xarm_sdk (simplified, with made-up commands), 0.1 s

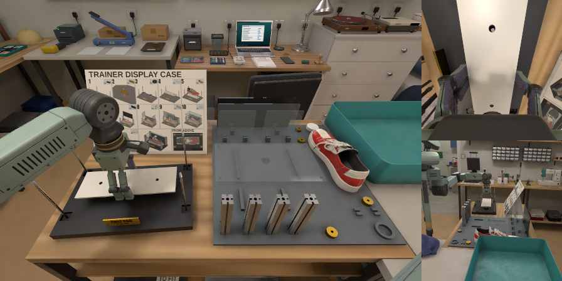R 653 -2 69, 0 -1 -100, 91 -41 1, 89. Base. Head -29 41. Camera 230 -40 535, 66 -36 -66, -48 -88 0
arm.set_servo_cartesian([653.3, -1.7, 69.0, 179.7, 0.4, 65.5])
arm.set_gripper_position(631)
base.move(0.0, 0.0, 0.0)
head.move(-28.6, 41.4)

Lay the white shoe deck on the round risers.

arm.set_servo_cartesian([653.3, -1.7, 62.0, 179.6, 0.4, 65.6])
arm.set_gripper_position(564)
base.move(0.1, -0.1, 0.0)
